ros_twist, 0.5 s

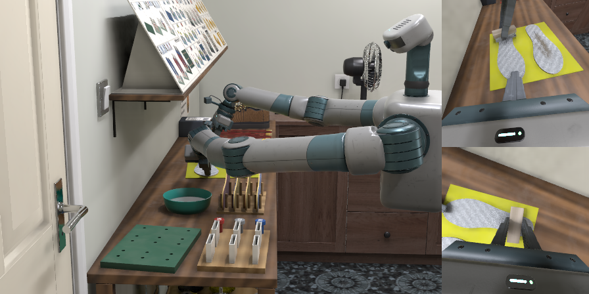R 846 -468 847, 38 20 -90, 46 -89 0, 33. L 765 -275 835, 21 -75 -63, -97 -26 -1, 0. Base. Camera -57 1879 1446, 33 -92 -22, -94 -34 -1

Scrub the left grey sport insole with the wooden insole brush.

right_twist: {linear: {x: 0.000, y: 0.004, z: 0.083}, angular: {x: 0.01, y: -0.01, z: 0.01}}
right_gripper: {position: 0.000}
left_twist: {linear: {x: -0.023, y: -0.009, z: 0.065}, angular: {x: -0.03, y: 0.00, z: 0.00}}
left_gripper: {position: 0.000}
cmd_vel: {linear: {x: 0.000, y: 0.000}, angular: {z: 0.000}}
